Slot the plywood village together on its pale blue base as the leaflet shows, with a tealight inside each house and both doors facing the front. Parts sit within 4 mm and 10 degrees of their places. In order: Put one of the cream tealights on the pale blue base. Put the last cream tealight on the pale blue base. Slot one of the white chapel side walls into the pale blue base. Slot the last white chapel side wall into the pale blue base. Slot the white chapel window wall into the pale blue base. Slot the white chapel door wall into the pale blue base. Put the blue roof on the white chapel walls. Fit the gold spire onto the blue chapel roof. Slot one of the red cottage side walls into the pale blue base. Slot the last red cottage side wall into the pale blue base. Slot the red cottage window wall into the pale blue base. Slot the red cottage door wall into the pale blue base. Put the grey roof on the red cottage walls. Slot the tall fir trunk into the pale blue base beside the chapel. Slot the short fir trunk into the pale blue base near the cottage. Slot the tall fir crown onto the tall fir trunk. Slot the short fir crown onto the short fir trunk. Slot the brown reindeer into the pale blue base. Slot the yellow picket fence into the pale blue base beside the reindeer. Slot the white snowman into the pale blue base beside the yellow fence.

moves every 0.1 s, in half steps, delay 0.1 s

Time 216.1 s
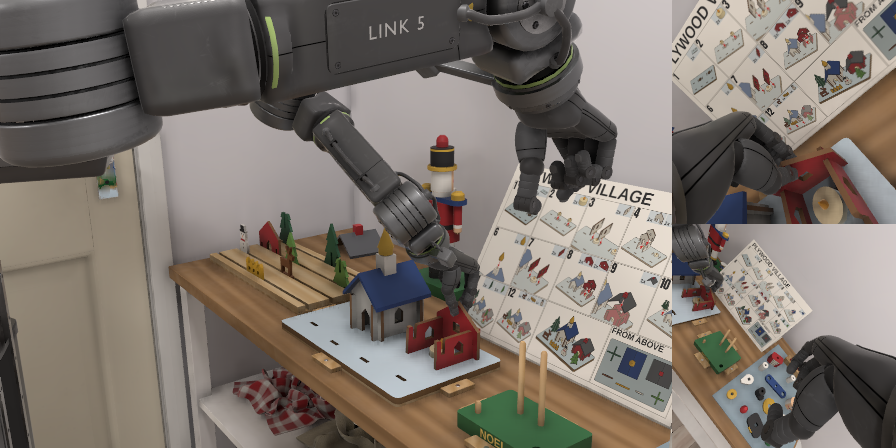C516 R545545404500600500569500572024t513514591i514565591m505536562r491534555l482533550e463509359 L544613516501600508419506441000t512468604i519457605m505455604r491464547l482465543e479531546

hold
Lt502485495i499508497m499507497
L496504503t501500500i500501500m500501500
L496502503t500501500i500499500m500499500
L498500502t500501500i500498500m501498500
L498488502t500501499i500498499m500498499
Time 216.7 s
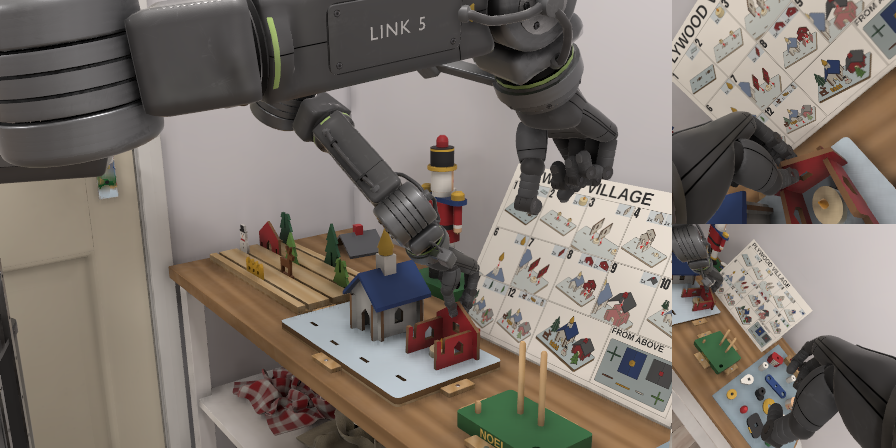C516 R545545404500600500569500572024t513514591i514565591m505536562r491534555l482533550e463509359 L544613517501600508419505441003t512471604i520455606m505454605r491464547l482465543e479531546

L496472503t500502500i500497500m500497500
L496456503t500507500i499490500m500492501r500502502l500501503
L498448500t501508500i500491500m500492501r501503503
L498454500t501504500i500493500r500500504l500502505
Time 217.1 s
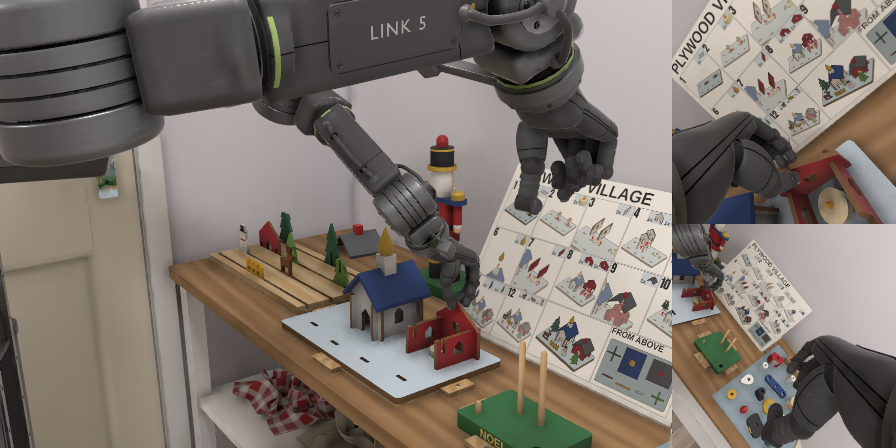C516 R545545404500600500569500572024t513514591i514565591m505536562r491534555l482533550e462509359 L544608517501600508419506441017t512477604i519447605m505447605r491466549l481466545e479528549

L498470500r500500503
Lr500500502l500500503
Lr500500502l501500501
Lt500499500r500500502l501500501
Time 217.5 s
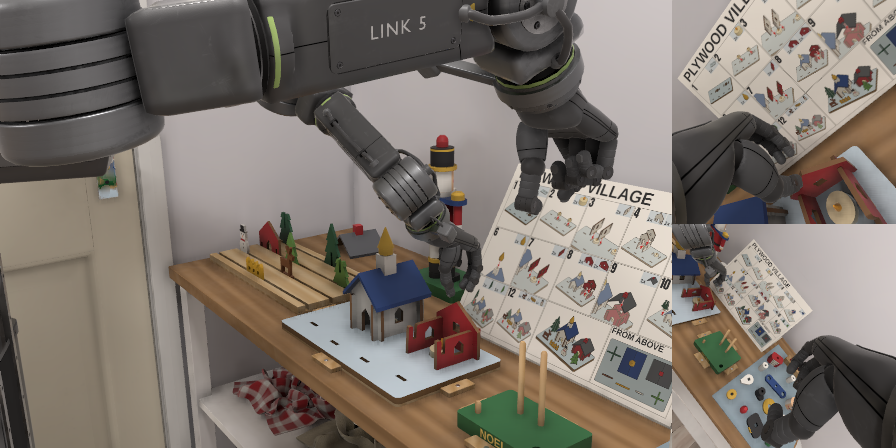C516 R545545404500600500569500572024t513514591i514565591m505536562r491534555l482533550e462509359 L544604516501600508419505441020t513478604i520445605m505445605r492466552l482467548e480526550

Ll501500501
Lr500500502l500500501
L501498504496504499500l500500501
L503498506490510498500
L505496509481516497500r500500501
L508494513475520498500e489488546
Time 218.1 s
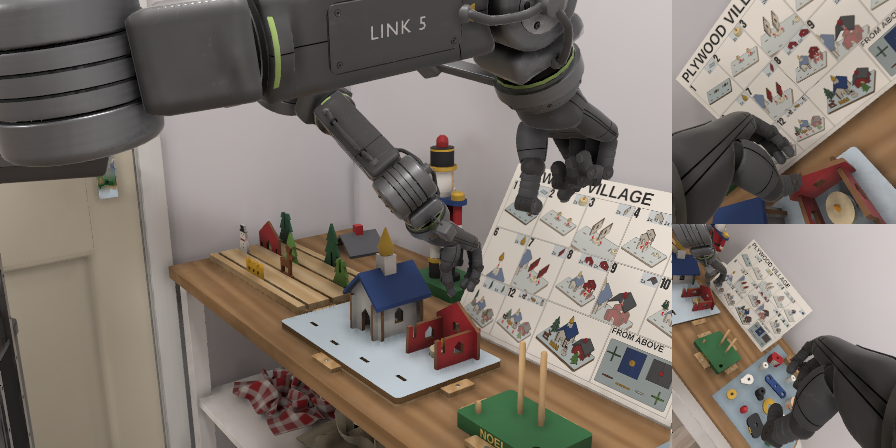C516 R545545404500600500569500572024t513514591i514565591m505536562r491534555l482533550e462509359 L545604516501600506418505443019t513477604i520445605m505445605r492466554l482467550e479526551

L510494513471524496500
L510494513469526497500
L510494513469526497500
L510492513471522496500
